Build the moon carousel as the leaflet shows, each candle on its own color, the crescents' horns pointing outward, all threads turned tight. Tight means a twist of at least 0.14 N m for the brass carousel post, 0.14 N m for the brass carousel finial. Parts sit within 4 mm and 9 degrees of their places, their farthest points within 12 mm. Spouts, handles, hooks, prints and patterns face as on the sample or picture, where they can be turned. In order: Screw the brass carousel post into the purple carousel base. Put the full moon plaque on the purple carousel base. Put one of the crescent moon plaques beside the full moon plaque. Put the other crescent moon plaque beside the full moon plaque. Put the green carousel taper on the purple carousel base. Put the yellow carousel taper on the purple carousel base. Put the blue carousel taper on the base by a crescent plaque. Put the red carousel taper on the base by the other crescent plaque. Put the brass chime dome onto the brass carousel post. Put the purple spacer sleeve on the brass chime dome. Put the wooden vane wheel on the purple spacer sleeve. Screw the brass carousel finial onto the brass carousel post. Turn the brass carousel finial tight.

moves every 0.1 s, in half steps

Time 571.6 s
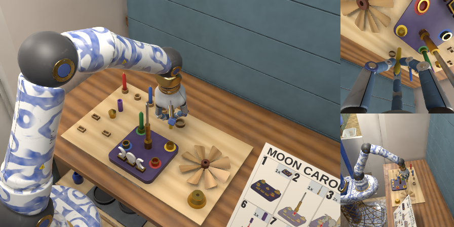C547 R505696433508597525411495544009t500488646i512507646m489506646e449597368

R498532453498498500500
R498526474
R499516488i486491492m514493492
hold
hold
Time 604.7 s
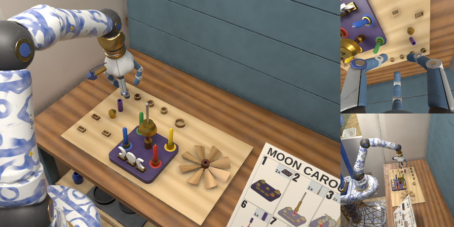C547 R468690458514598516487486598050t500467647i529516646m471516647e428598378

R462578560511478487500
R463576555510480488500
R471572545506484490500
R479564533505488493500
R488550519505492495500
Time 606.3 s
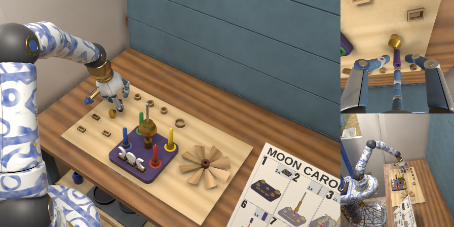C547 R460718471520595525470482594039t500473647i525514646m476514647e423610395

R502520500t500505499i494497498m506496498
R502512500t500501500i499500500m501499500
Rt500504499i496498499m505497498
Rt500499501i500500501m499501501
hold
Rt500501501i500500501m500500501
Rt500505500i497498500m503498500
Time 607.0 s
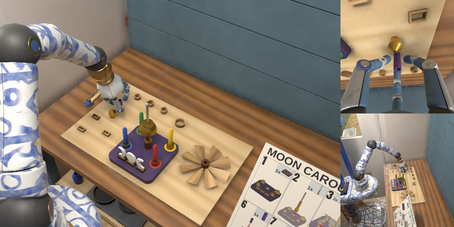C547 R460721471520595525470481594032t500476647i521512647m480512647e424611396

Rt500506500i496498500m504497500
Rt500506500i496497500m504497500
Rt500506500i496498500m504498500
Rt500506500i496498500m504498500
Rt500506500i496498500m504498500
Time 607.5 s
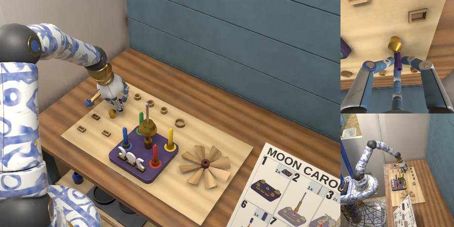C547 R460721471520595525470481594017t500485647i516509647m485509647e424611396

Rt500504500i496497500m504498500
Rt500502499i500499500m501499500
Rt500505497i496497497m505497497
R500502500t500508496i491495495m509495495
Rt500510495i488494494m511493494
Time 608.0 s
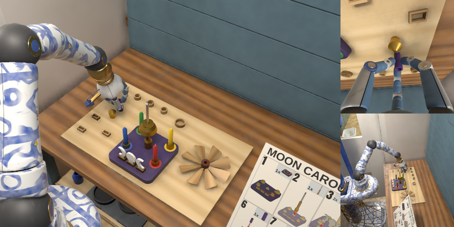C547 R460720471520595525470482594014t500487647i515508646m487508646e424611396

hold
hold
R500482500i489493494m510495495e492492492
R500460500e489484480
R501436496500498500500
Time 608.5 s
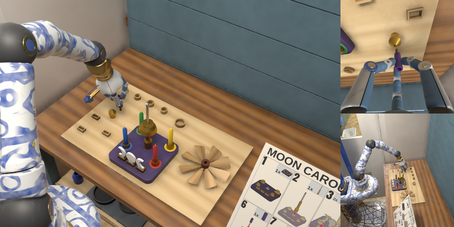C547 R460714471520595525470481593013t500487646i514509646m488507646e423609394

R506418490498498500500
R514412480498498500500
R518416471498498500500
R526428459497498503500
R531438448497498503500
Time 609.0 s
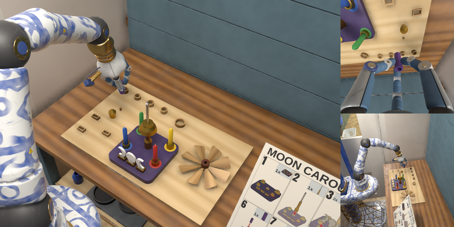C547 R465692463518595524468482593013t500487646i514509646m488507646e425600381

R539440438497498503500
R542438431495496503500
R546440428i490492494m510496495
R545440426494498501500
R545442424495496503500
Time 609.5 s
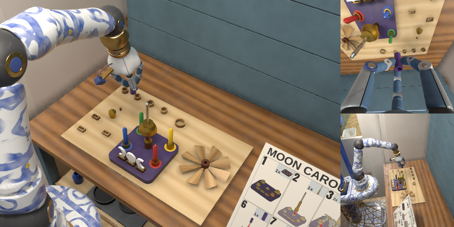C547 R476674444515596522465485593013t500487646i515508646m488508646e431592362

R547444424
R544450431496498501500
R537460438
R529476455
R520490471498500500500
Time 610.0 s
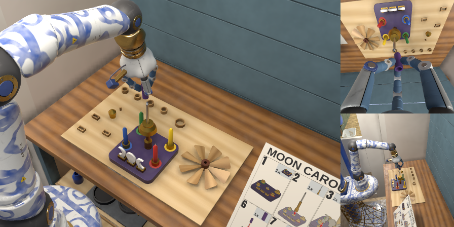C547 R486663428514597521464486592013t500487646i515508646m488508646e433589348

R509498486t500507497i491494495m507496496
Rt500506497i492495496m505497497
R500502500
hold
hold
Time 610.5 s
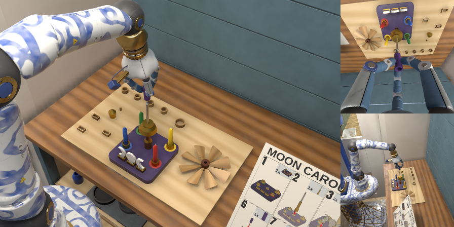C547 R487663426514597520464486592014t500487646i515508646m488508646e433589348

R502510500501500506500
R506520499502500510500
R506526499502500508500
R502528500
R500536498
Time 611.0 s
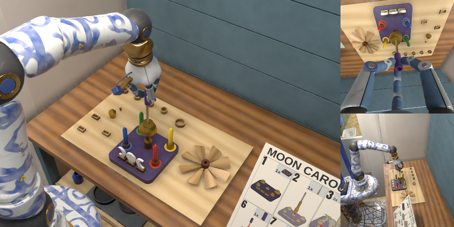C547 R488669426509597521465483592014t500487646i515508646m488508646e434590350

R500544500
R500554500
R500560500
R500560500
R500554500
